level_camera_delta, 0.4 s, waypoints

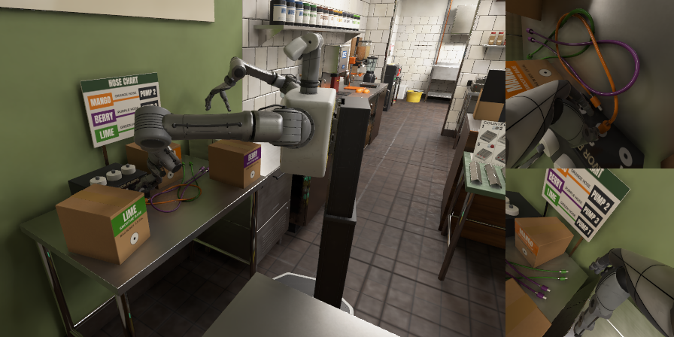R -181 367 1609, 0 100 0, -96 0 28, 104, tips 9 -10 133, 25 112 135, 7 113 135, -11 113 131. L -475 619 1144, -76 62 -19, -27 -57 -78, 14, tips 15 -30 133, 19 -72 135, 7 -47 70, -11 -46 62. Base. Camera 709, 1 41 91, 100 -2 0

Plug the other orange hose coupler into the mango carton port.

R498501499500500500500 L520488517537460495503t500503501i499499500m500500509r500501507 B500500500
